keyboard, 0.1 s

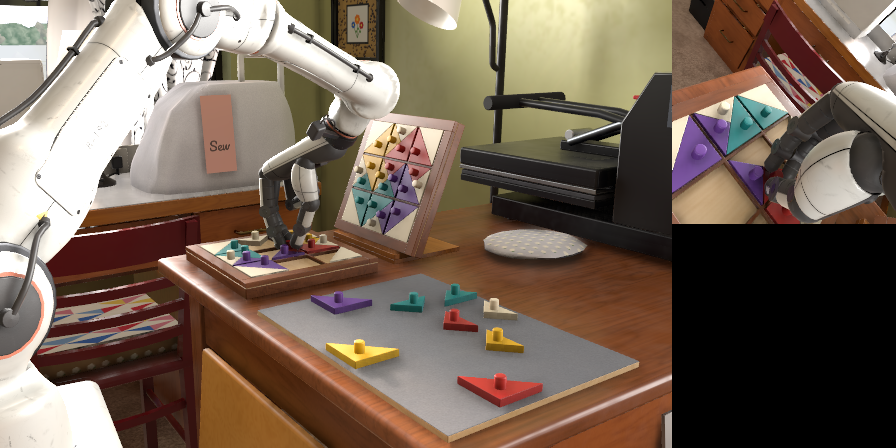R -80 320 1177, -2 100 1, -82 -2 57, 4, tips 22 53 176, 34 78 178, 9 79 178, -14 60 80, -32 60 73. Camera 371, 0 24 97, 100 0 0

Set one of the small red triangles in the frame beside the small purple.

> r1 z7 thumb 0 -3 0 index 0 2 0 middle 0 1 0
